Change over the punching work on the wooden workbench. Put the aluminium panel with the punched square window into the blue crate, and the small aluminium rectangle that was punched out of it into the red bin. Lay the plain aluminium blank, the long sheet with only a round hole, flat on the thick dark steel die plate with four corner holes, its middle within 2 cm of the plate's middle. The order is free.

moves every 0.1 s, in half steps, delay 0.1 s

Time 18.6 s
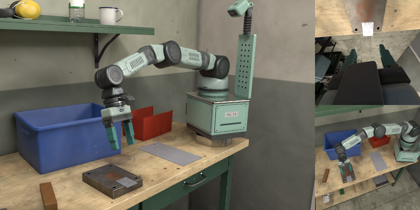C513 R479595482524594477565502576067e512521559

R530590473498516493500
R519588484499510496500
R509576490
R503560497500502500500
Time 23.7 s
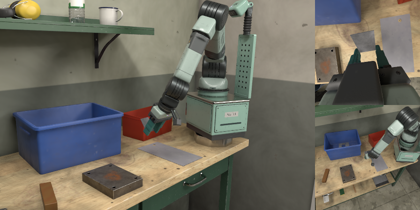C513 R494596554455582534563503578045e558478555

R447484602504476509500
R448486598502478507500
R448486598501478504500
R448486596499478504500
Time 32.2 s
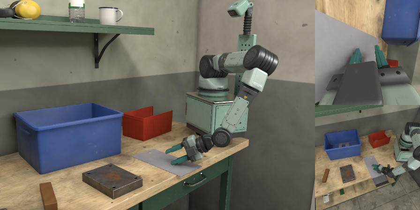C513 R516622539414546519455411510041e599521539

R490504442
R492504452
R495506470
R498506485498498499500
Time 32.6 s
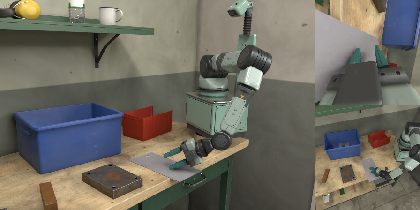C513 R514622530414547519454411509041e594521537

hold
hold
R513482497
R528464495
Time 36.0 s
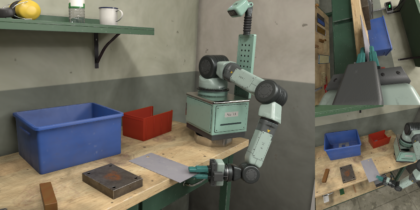C513 R535629522400500497500400500006e618555548

hold
R500496500
R499476498
R493450494
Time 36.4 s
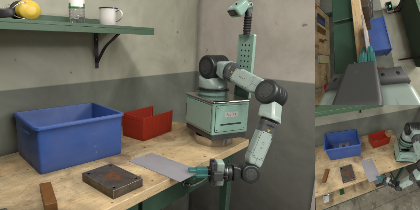C513 R535625522400500497500400500005e618553548

R478432480
R462426465
R443432450
R433448441
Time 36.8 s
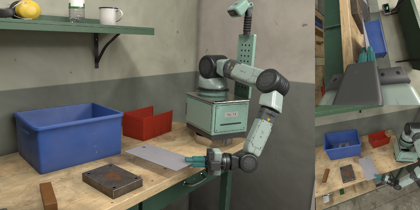C513 R528613515400500497500400500005e616542545

R426460433
R425470431
R419478431
R418488433
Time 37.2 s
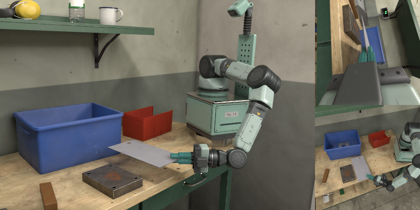C513 R512606501400500497500400500005e603541539

R414494432
R416502433
R421516438
R435534448
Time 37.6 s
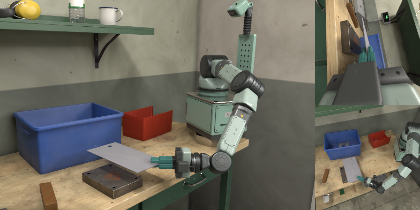C513 R495606487400500498500400500005e585548536

R458552464
R480562482
R496556493
R499544498500498500517
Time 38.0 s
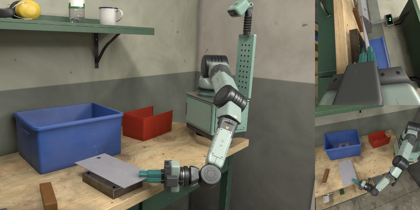C513 R488618482400500498500400500005e572563539

R500524500
R499510502
hold
hold
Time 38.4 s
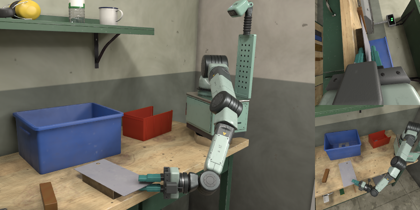C513 R488621482400500497500400500022e571567540

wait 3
R525500500
R551502501
R572502500
R578498504
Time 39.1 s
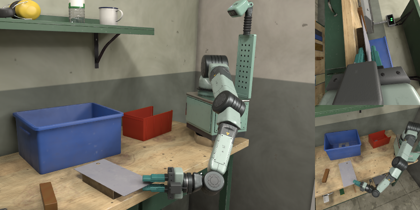C513 R495621482400500497500400500022e578565540

R572486502
R562478502
R543472501
R531470500
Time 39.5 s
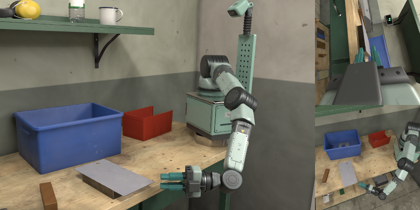C513 R510618483400500496500400500022e588559539

R515480500
hold
R500498500
hold
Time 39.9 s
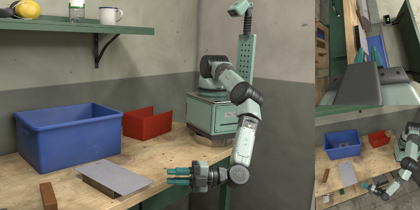C513 R512615483400500497500400500022e590556538

R502496501500500500540
R510484501500500500540
R519470499500500500540
R523462500500500500540
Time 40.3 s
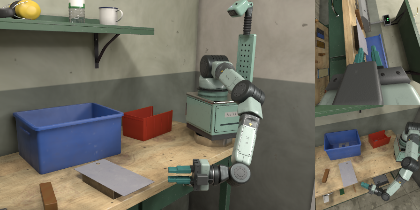C513 R514611483400500496500400500038e593553538

R522460502500500500540
R525462500500500500540
R523464500500500500529
R514478502
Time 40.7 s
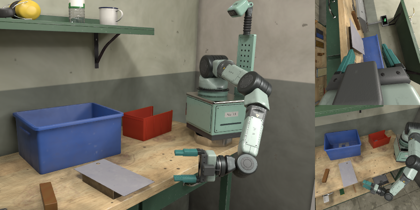C513 R519603483400500496500400500094e598545538

R504490501
hold
hold
hold
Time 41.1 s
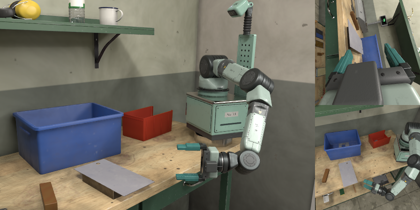C513 R520602483400500496500400500094e599543538

hold
hold
hold
hold
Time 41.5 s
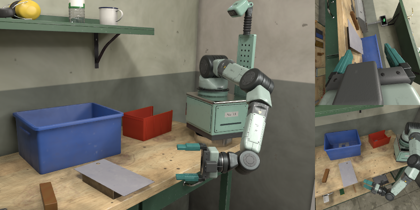C513 R520602483400500496500400500094e599543538

hold
hold
hold
hold
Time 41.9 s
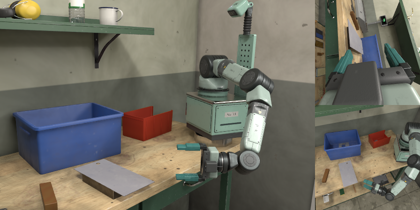C513 R520602483400500496500400500094e599543538

done
